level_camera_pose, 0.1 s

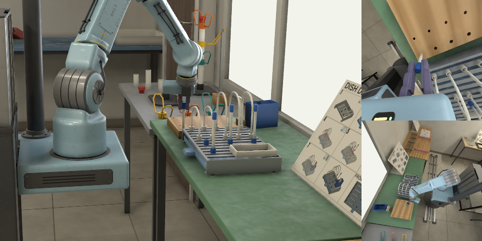R 27 456 1975, -1 96 29, 100 1 0, 12. Base. Camera 538, 1 25 97, 100 -2 0
R507614744499596529600501500012 B500500500

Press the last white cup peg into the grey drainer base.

R507614744499596529600501500000
